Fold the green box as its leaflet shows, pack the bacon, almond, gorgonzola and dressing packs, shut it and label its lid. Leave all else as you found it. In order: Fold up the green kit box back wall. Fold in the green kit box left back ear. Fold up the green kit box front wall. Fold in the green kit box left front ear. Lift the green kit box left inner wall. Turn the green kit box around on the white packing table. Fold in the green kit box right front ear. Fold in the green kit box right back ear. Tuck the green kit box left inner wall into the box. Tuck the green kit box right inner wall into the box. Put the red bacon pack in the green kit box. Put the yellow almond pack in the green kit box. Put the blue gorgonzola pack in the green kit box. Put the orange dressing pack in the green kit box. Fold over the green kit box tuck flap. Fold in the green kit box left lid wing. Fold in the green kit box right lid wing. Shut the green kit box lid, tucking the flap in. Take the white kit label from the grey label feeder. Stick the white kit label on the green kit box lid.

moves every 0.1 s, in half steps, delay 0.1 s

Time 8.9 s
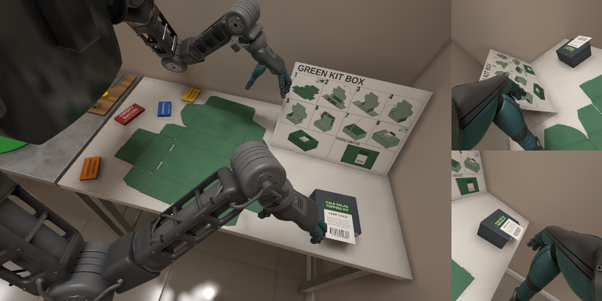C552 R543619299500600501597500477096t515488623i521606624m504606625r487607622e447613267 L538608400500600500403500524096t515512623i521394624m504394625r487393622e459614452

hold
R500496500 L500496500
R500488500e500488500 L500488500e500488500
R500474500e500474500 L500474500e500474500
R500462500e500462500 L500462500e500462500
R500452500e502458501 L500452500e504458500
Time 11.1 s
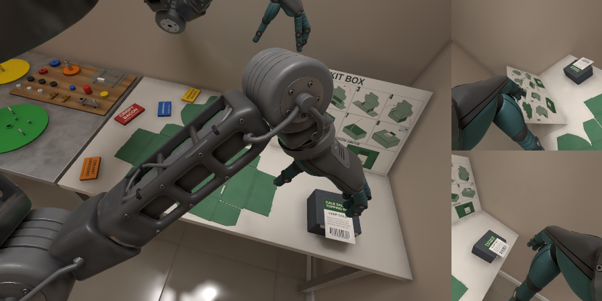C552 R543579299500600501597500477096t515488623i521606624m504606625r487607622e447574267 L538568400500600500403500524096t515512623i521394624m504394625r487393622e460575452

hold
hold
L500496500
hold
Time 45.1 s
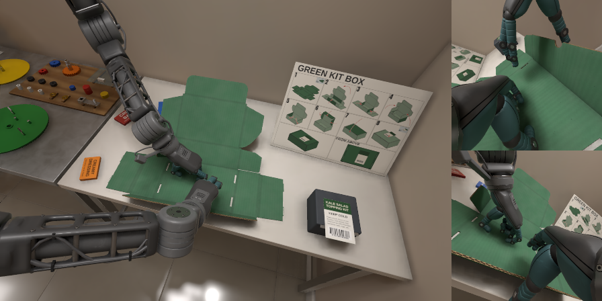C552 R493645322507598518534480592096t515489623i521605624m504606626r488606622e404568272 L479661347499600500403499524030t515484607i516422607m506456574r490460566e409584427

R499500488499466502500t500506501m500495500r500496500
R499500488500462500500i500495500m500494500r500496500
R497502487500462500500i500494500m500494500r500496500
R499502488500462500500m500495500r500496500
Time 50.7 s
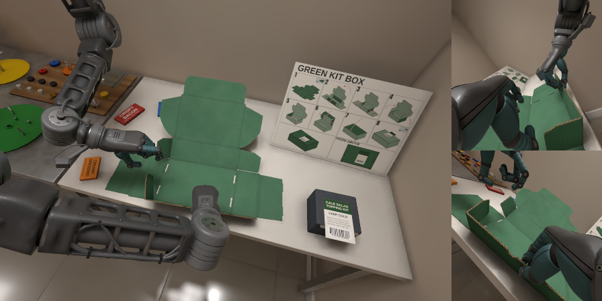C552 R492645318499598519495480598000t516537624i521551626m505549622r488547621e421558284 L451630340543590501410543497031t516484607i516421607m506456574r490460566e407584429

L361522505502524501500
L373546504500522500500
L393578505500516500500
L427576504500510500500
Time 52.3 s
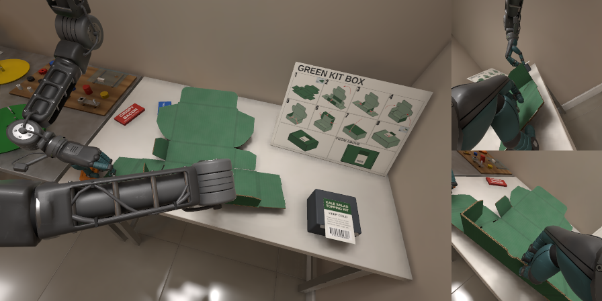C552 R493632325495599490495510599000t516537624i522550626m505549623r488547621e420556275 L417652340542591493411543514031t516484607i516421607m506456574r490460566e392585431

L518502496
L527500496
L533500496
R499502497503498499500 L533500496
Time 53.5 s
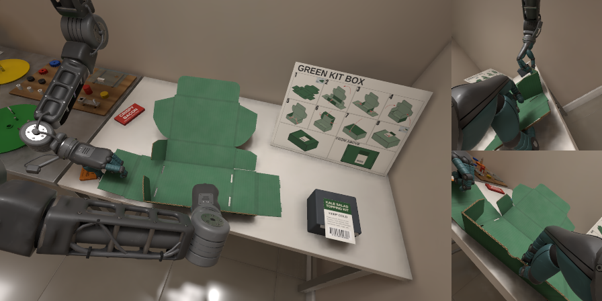C552 R492645318498598519495481598000t516537624i522550626m505549622r488546621e421558283 L426650339542591493411542514031t516485607i516421607m506456574r490460566e396585430

R496506498 L539422493
L554420491
L570424490e539496506
L580432487t499500500e547496501
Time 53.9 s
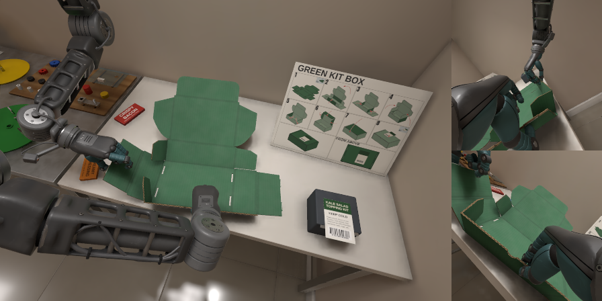C552 R492645318499598520495480598000t516537624i522550626m505549622r488546621e422558284 L435634337542591493411542514031t516485607i516421607m506456574r490460566e400584434

Rt501526489r500497498 L589446487e547494495
L589462487
L594480491
L595494494
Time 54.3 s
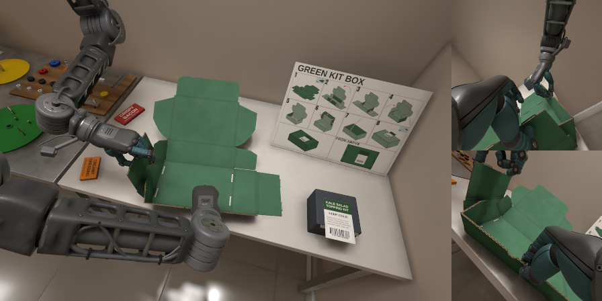C552 R492645318499598520495480598000t516537624i522550626m505549622r488546621e421558284 L454624334542591493411542514031t515485607i516421607m506456574r490460566e409583433

L593512497t501499500e543490490
L589528500e543488490
L581540503
L567544504
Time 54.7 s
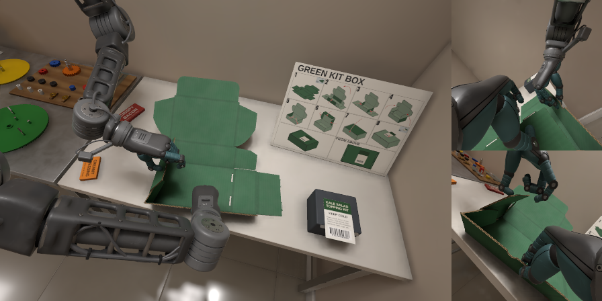C552 R492645318499598520495480598000t515537624i522550626m505549622r488546621e421558284 L473627333542591493411542514031t516485607i516421607m506456574r490460566e418581431

L538530504
L510508503
L462474504t499500500
L425448507
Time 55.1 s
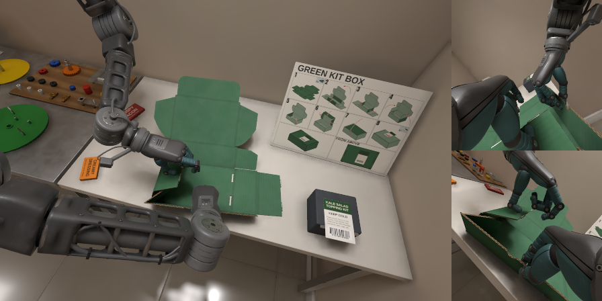C552 R492645318499598520495480598000t515537624i522550626m505549622r488546621e422558284 L479631334542591493411543514030t516484607i516421607m506456574r490460566e421580429

L396450506e464510522
L386468505e459510515
L375496505e449512508
L371514507e441512506
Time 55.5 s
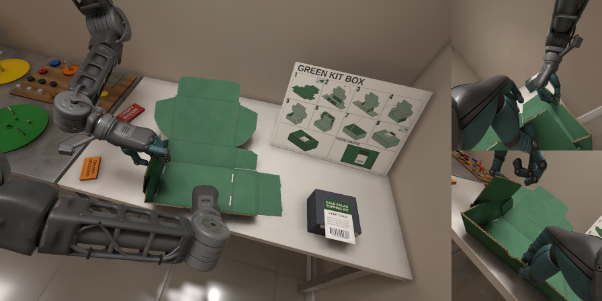C552 R492645318499598520495480598000t515537624i522550626m505549622r488546620e421558284 L458623335542591493411543514030t516484607i516421607m506456574r490460566e414582433

L377506513e445508511
L399480519
L447446521
L495426515
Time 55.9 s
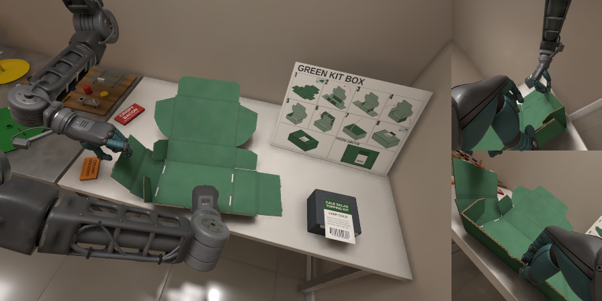C552 R492645318499598520495480598000t515537624i522550626m505549622r488546620e422558284 L435621338542590493411543514030t516484607i516421607m506456574r490460566e403584436

L513444509
L508478502
hold
hold
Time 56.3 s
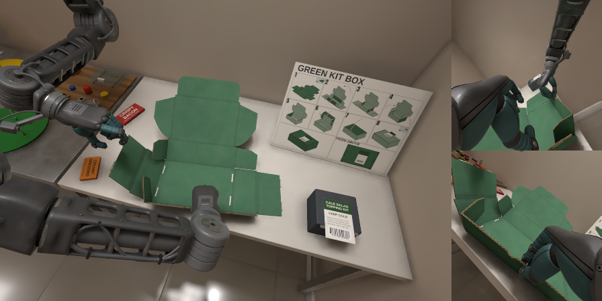C552 R492645318499598520495480598000t515537624i522550626m505549622r488546620e422558284 L437612339542591493411542514030t516484607i516421607m506456574r490460566e402584438

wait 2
Ri496478489m500499500 L502502501502500501500
L507504504505500503500
L517508506513502506500
L526514511518502509500
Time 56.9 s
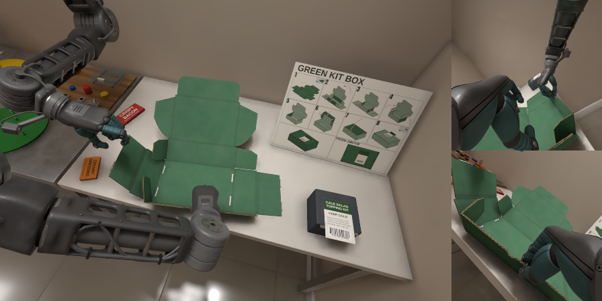C552 R492645318499598520495480598000t516537624i522550626m505549623r488546620e422558284 L438613340541591495410541516030t516484607i516421607m506456574r490460566e403584438

L537518516523502512500
L542522519528504516500e513500493
L549522522532506521500e511500492
L550522525532510525500e512500490
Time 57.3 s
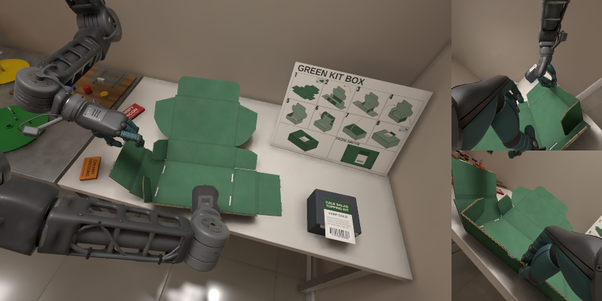C552 R492645318499598520495480598000t516536624i522550626m505549623r488546620e421558284 L445617344532594511407529524030t516484607i516421607m506456574r490460566e405583436

L553520529533514528500e516498490
L554516531533518532500e518498491
L555512532531520536500e520498487
L554506531525524539500e520498487
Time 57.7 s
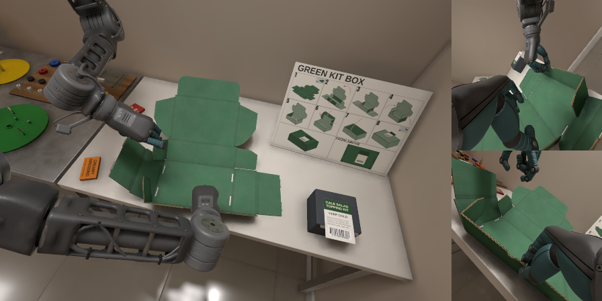C552 R492645318499598520495480598000t516536624i522550625m505549623r488546620e421558284 L456621350514594531407502538030t516484607i516421607m506456574r490460566e408583435

L553500529520530541500e519498489
L551494528513536540500e519496489
L549488527507540539500e521496490
L548480524500542536500e520496492
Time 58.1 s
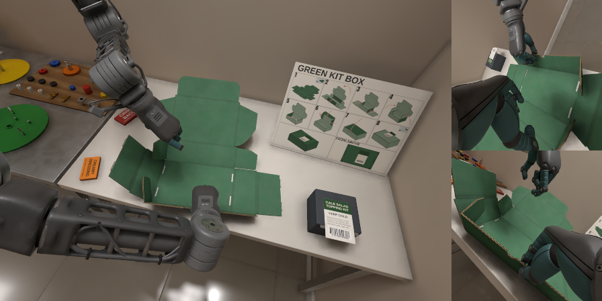C552 R492645318499598520495480598000t516536624i522550626m505549623r488546620e421558284 L466620357496591542422471556030t516484607i516421607m506456574r490460566e412583432

L546474521491546531500e520496492
L543470517484548528500e517496493
L543466517480546521500e517494493
L542460514476546517500e517494493
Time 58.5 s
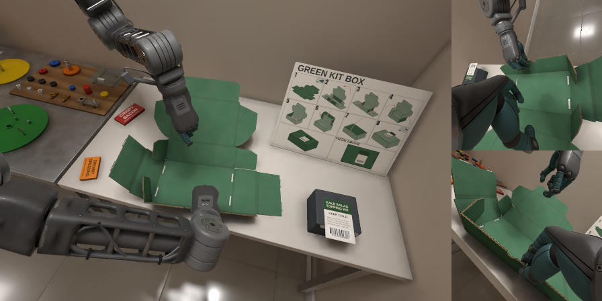C552 R492645318499598520495480598000t516536624i522550625m505549623r488546620e421558283 L475615360489592538452462579030t516484607i516421607m506456574r490460566e416582430

L538458513472544511500e514496494
L537458512470540505500e514496494
L532460512470536501500e512496495
Rt500526488i496477488m500498499 L530462511472532497500e511496496
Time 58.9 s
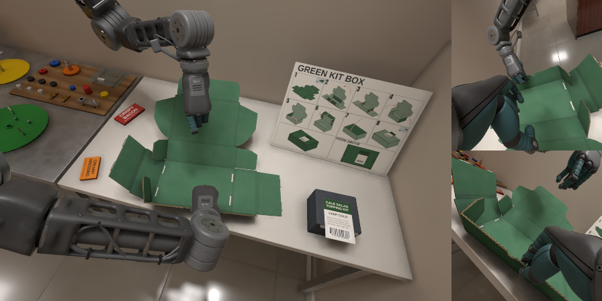C552 R492645318499598520495480598000t516536624i522550625m505549623r488546620e421558284 L484606362492597522481477595030t516484607i516421607m506456574r490460566e420581429

L527466509473526496500e508498497
L523468507478522496500e508498497
L517474506483516494500e506498496
L512482504487512494500e503498499
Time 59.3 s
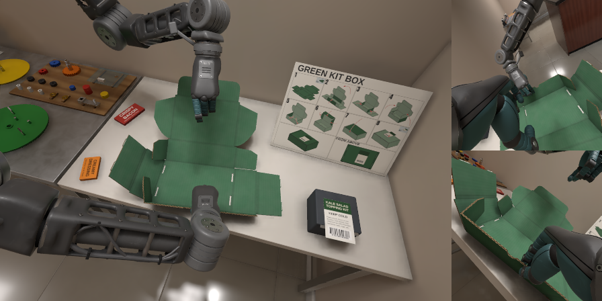C552 R492645318499598520495480598000t515536624i521550625m505549622r488546620e421558284 L489599363498600505498495600030t516484607i516421607m506456574r490460566e422580428

L507492504493506496500
hold
hold
L497500501500500500500
hold
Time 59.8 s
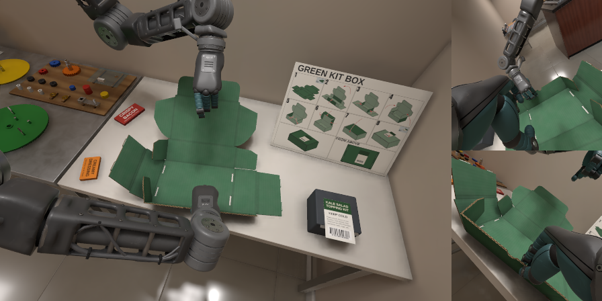C552 R492645318499598520495480598000t515536624i521550625m505549622r488546620e421558284 L491598364500600500502500600030t516484607i516421607m506456574r490460566e422580428

L500500500
R495500502497510501500
R488494505497522501500
R479494507498532499500
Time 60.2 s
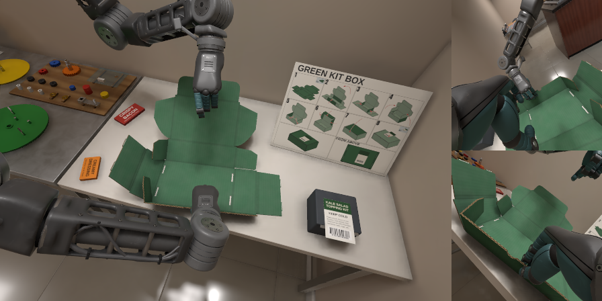C552 R492645318500598520497480598000t515536624i521549625m505549622r488546620e420559282 L491597364500600500502500600030t516484607i516421607m506456574r490460566e422580428

R476496513499538497500
R478500518501542498500e426528447
R477500520500544500500t502527489i497480490r502494497
R471500517500546500500
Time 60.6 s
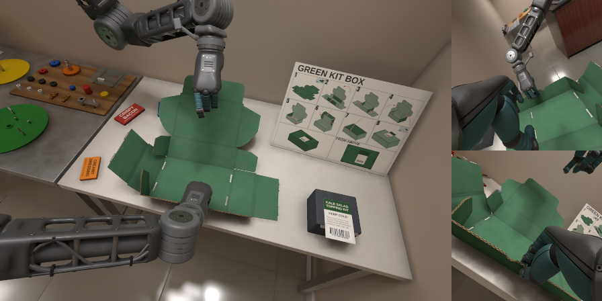C552 R488644320505598518522481596000t514535624i521547625m505549623r487549622e404566270 L490598364500600500502500600030t516484607i516421607m506456574r490460566e422580428

R462500517500548500500
R456502516501550498500
R454502520501552498500
R456500525501552498500
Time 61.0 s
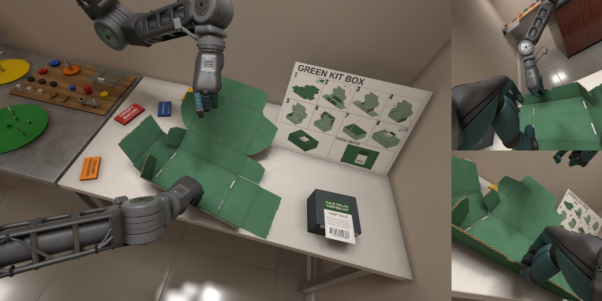C552 R481644324510598515553482583000t514535624i521547624m505549623r488549622e389569262 L490598364500600500502500600030t516484607i516421607m506456574r490460566e422580428

R461498530503550499500t504528488i497482491r501494497
R463500533503548499500
R465502534500550500500
R470502534498550499500
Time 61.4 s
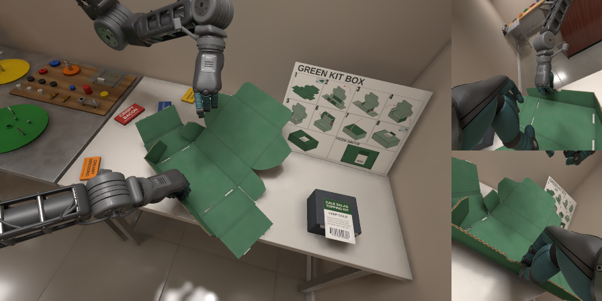C552 R473644329516598512579480559000t514535624i521547624m505549623r488549622e372576265 L491598364500600500502500600030t516484607i516421607m506456574r490460566e422580428

R474500534498548499500
R477502533497544501500e429524623
R479502532499542502500e450512605
R485502530500538500500e465504588
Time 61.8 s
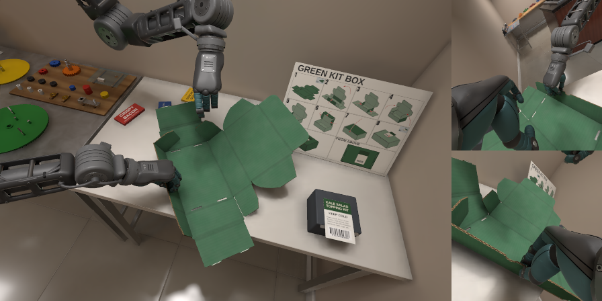C552 R467644335519598506594480529000t514535624i522547624m505549623r488549622e354584290 L490598364500600500502500600030t516484607i516421607m506456574r490460566e422580428

R488500528498532499500e475500572
R493506519498522499500e489498544
R496510507e501500512
R501510498e504500496
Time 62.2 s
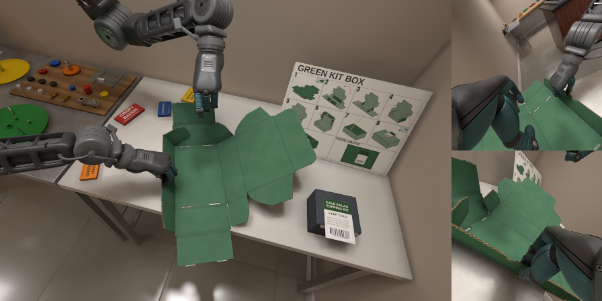C552 R465644340519598502598481507000t514535624i522547624m505549623r488549622e349584304 L490598364500600500502500600030t516484607i516421607m506456574r490460566e422580428

R501506498
Rt505529488i497483491
hold
hold
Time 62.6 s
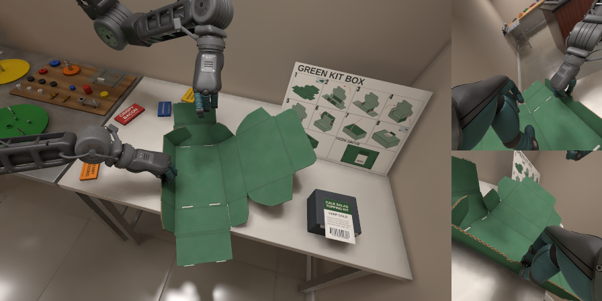C552 R465645340520598501598480506000t514535624i521547624m505549623r488549621e349584303 L490598364500600500502500600030t516484607i516421607m506456574r490460566e422580428

R506500483499504502500e508502488
R513496466499512502500e513502475
R513494470500518500500e513502484
R503496495500520500500t505528488i497483492r501492496e504500504
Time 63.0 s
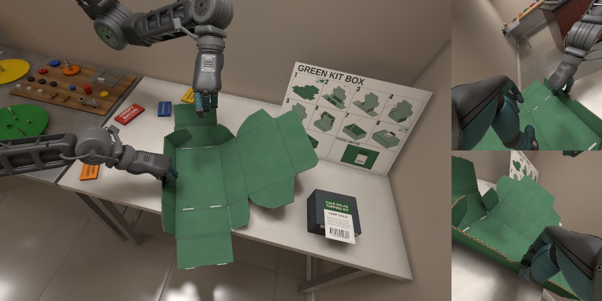C552 R466645337519598500598481503000t514535624i521547625m505549623r488549622e350584301 L490598364500600500502500600030t516484607i516421607m506456574r490460566e422580428

R494498517500518500500e501500521
R493500519500516500500e499500524 L499500502
R496504509500510500500e503502513
R498510504e508502497
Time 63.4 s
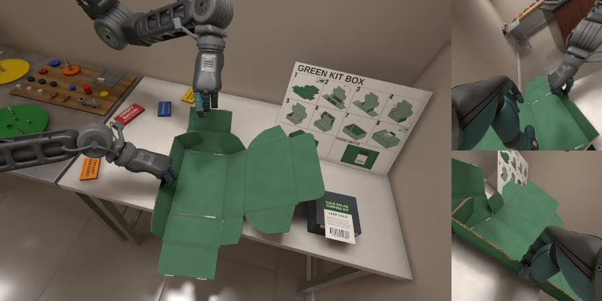C552 R465644338519598498598481490000t515535624i522547625m505549623r488548621e351584303 L490598364500600500502500600030t516484607i516421607m506456574r490460566e422580428

R500510500e509502491
Re506500496
hold
hold
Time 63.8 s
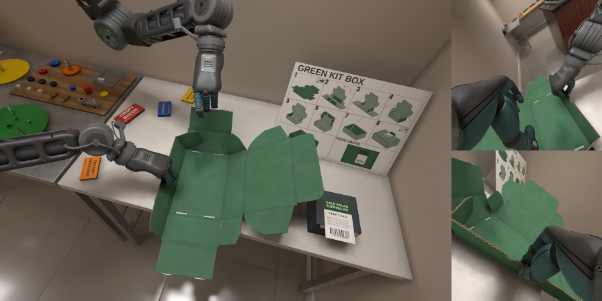C552 R465645339520598498597480488000t515535624i522547625m505549623r488548621e352584302 L490597364500600500502500600030t516484607i516421607m506456574r490460566e422580428

hold
L500502500
Re500508500 L500506500e499508497
Re500514500 L500514500e501514498
R500504500499502502500e499522497 L500520500e501522498
Re499526497 L502524501e502526501
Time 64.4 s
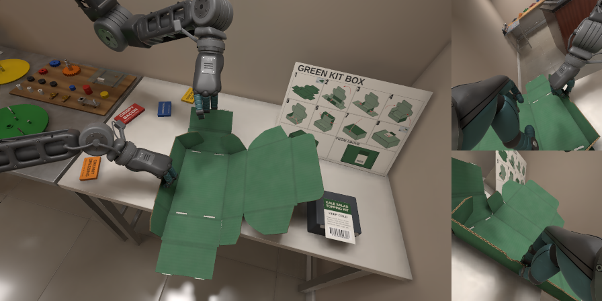C552 R465645339520598498597480488000t515535624i522547625m505549623r488547621e351586302 L490599364500600500502500600030t516484607i516421607m506456574r490460566e422581428

Re497530496 L500528500e500530500
Re496534496 L500532500e500534500
Re496538496 L500538500e500538500
Re496542498 L500542500e500542500
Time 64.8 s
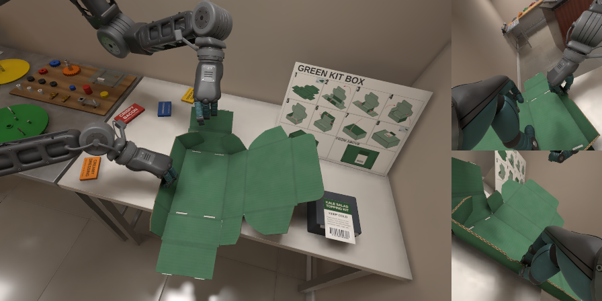C552 R466645339519598498597481487000t515535624i522547625m505549623r488548621e351592301 L490605364500600500502500600030t516484607i516421607m506456574r490460566e422587428

Re496542498 L500542500e500544500
Re498544499 L500544500e500544500
Re500544500 L500544500e500544500
Re500544500 L500544500e500544500
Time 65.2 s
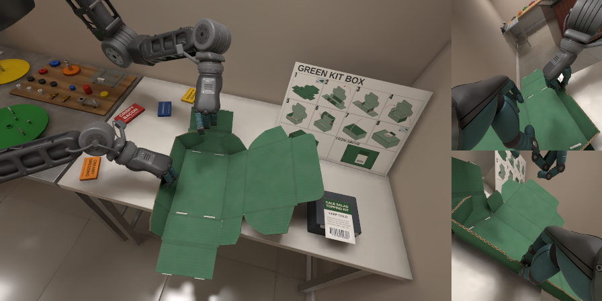C552 R465645338519598498597480488000t515535624i522547625m505549623r488548621e350600301 L490614364500600500502500600030t516484607i516421607m506456574r490460566e422596428

Re502544501 L500542500e500544500
Re504544502 L499540502e500544500
Re504542502 L500538500e500540500
Re504536502 L500534500e500536500
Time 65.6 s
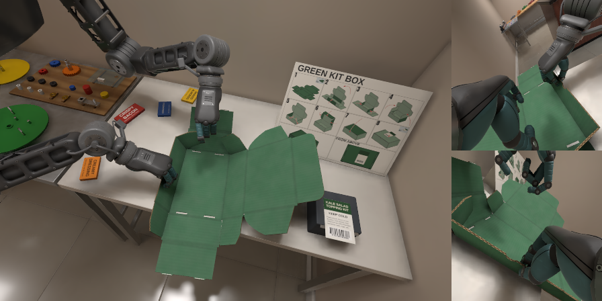C552 R465645338519598498597481488000t515535624i522547625m505549623r488548621e351610301 L490623364500600500502500600030t516484607i516421607m506456574r490460566e422605428

R500504500e504530502 L500530500e500530500
Re504526502 L500524500e500524500
Re503520504 L500520500e500518500
L500514500e500512500
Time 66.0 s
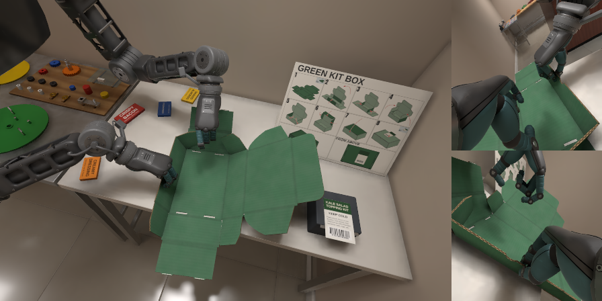C552 R465645338519598498597481488000t515535624i522547625m505549623r488548621e351616301 L490629364500600500502500600030t516484607i516421607m506456574r490460566e422612428

R500506500t505528488i497484492r501494496 Le500506500
hold
hold
hold
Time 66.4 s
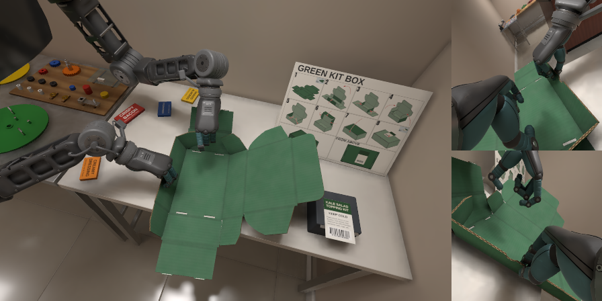C552 R465645338519598498597481488000t515535624i521548625m505549623r489548621e352618302 L490631364500600500502500600030t516484607i516421607m506456574r490460566e422614428

Rr500495497 Lt501501502i500499503m500500501
Lt502505509i500493511m499499513r500501506
Lt501514515i502483516m498485535r499496530
Lt499523514i503475512m498454547r498475551
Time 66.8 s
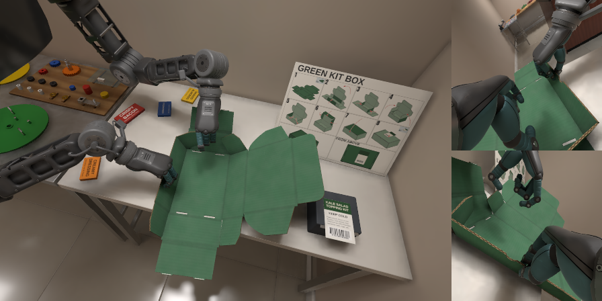C552 R465645338519598498597481488000t515536624i521548625m505549623r488548620e352618302 L490631364500600500502500600033t516486610i516419612m506456578r490460567e422614428

Rt506528488m500497499r502494497 Lt496521507i505483506m499442536r498438547
Lt500514501m500453515r498437525
Lt500506499i503499500r500464505
Rr500495497 Lm500492499r500486498
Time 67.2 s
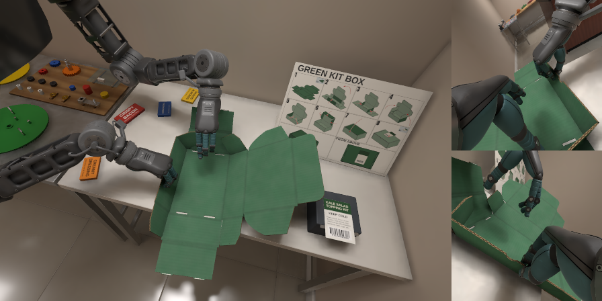C552 R465645338519598498597481488000t515536624i521548625m505549623r488548620e352618302 L490631364500600500502500600096t515510624i520396625m504402626r488409624e422614428

Lt499499501i500499500m500499500
L497516483500506500500r500497499e511496510
L490538453502516501500m500501500e530488521
L489564450504516500500e526488520
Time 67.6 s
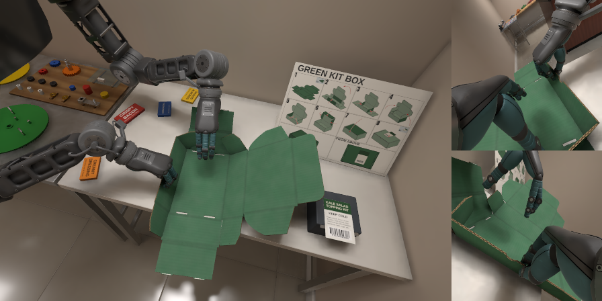C552 R465645338519598498597481488000t515536624i521548625m505549623r487548620e352618302 L490632362500600500504500600096t515512623i521395625m504395626r488395622e423613429

L494582472e504498511
L497588492e486506502
L497582496
L499566497
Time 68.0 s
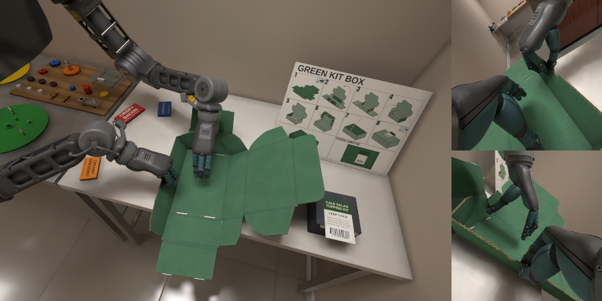C552 R465645338519598498597481488000t515536624i521548625m505549623r487548620e352618302 L489647356500600503511497599096t515510623i521396625m504396625r488395621e425612431

L501552498
R500504500 L500534500e503498508
hold
L497518505m498498501
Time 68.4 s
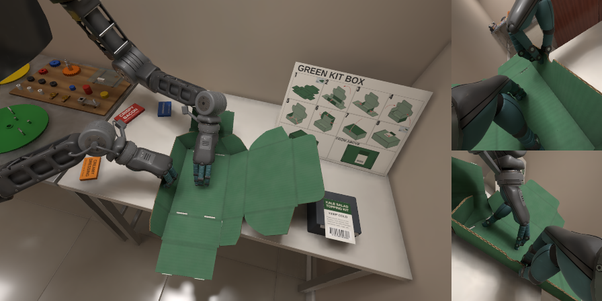C552 R466645338519598498597481488000t515536624i521548625m505549623r487548620e352618302 L489657355501600500511500599096t515510623i521396625m506397624r488395621e423613431

hold
Rt505527489i498484492m500497498 Lm497498502
R498502499t502513496i499492497m500498499r501497499 L496518503504500502500m496498502
R496500498t500499500i500501500m500501500r500501500e504500487 L498520504499500502500
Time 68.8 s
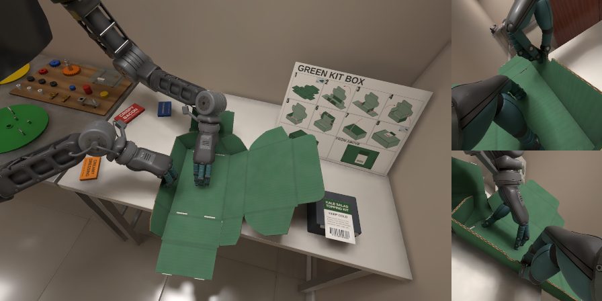C552 R466645339519598498597481488000t515536624i521548625m505549623r487548620e352618302 L489657355501600499511501599096t515510623i521396625m506397624r488395621e423613432

R494494499t500498500i500503501m500503501r500503500e509500478 L498520504499498502500m496497502
R492484498t500496500i500503500m500505501r500503499e509500478
R493482501t500489499i501520501m500514501r499514501e500500496 Lm497498501
R496488503t500486499i500521499m500515501r500518501e488500523 L496520504504500502500
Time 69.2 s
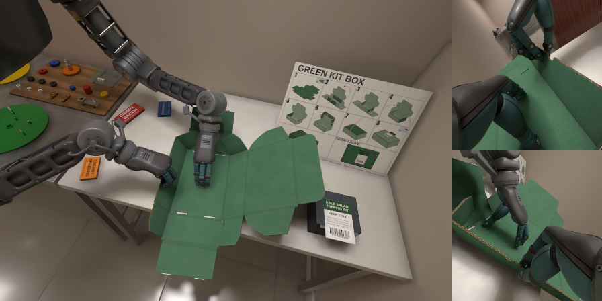C552 R465644338519598498597481488004t515532625i521549625m505551623r487550620e353618298 L489657355501600496511504599096t515512623i521396625m504395625r488395621e423613433

Rt500490499i500517499m500513501r500516501e479498543 Lt500498500
R495490502t500498500i500507499m499507501e479498543 Lt500497500
R484466501t500494501i500511501m499513501r500512501e482498527
R478452491501490498500t500495500i500509500r500511501 Lt500499500
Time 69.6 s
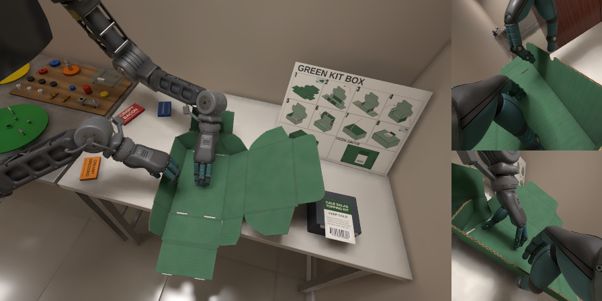C552 R464642339519598498597481488033t515520624i521569625m505567625r487568621e350618305 L489657355501600496511504599096t515511623i521396625m504395625r488395621e423613433

R478468469504468493500t500496500 Lt499501500
R479492447504450487500 Lt499505498
R478500437505442485500 Lt499504498
R479500438507442486500 Lt499503499m498500501
